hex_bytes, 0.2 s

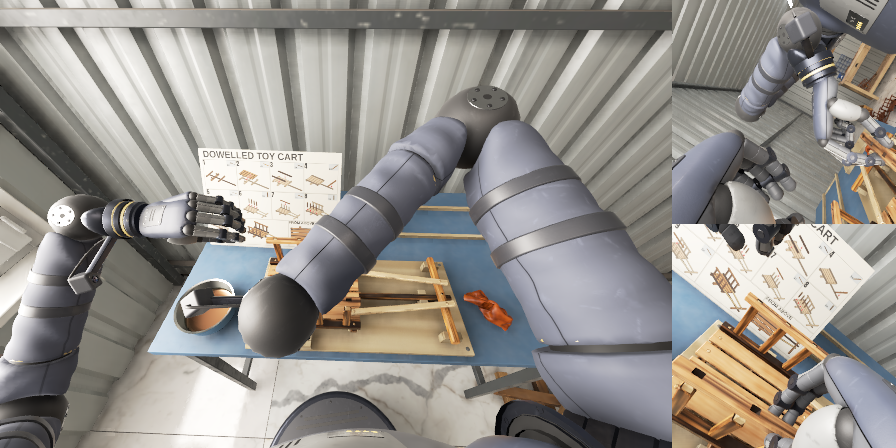R -64 410 191, 0 100 0, 4 0 100, 10, tips 15 33 124, 24 58 126, 6 59 125, -10 42 56, -22 42 51. L -189 317 268, 70 65 29, -71 65 28, 20, tips 15 -29 124, 21 -64 126, 4 -64 125, -12 -65 122, -28 -67 110. Base. Camera 586, 0 73 69, 100 0 0

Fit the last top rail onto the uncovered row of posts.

80D7F780A7FD7F47F3FFF800800800800800800800800800800800800800800800800800800800800800CA5800800800800800800800800800800800800800800800800800800
